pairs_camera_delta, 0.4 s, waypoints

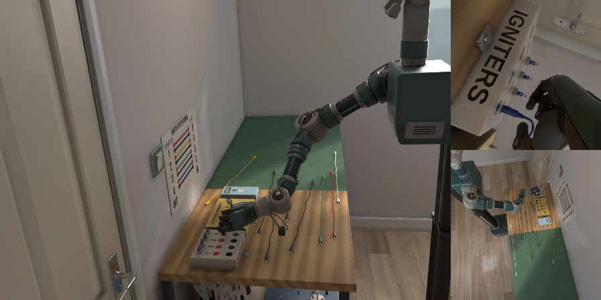R -12 258 1549, -72 21 66, -60 31 -74, 11, tips 18 29 108, 17 66 108, 7 43 70, -10 40 65, -22 39 56. Base. Camera 851, -8 -94 -34

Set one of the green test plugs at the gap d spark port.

position x=+30 y=-51 z=-29 rotation rx=-1.6 ry=-3.0 rz=-4.2 grip=-1 thumb thumb_x=+0 thumb_y=+0 thumb_z=-1 index index_x=+0 index_y=-1 index_z=+0 middle middle_x=+0 middle_y=+0 middle_z=+4 ring ring_x=+0 ring_y=+0 ring_z=+1 little little_x=+0 little_y=+0 little_z=+3 | base forward=+0 left=+0 turn_left=+0.0
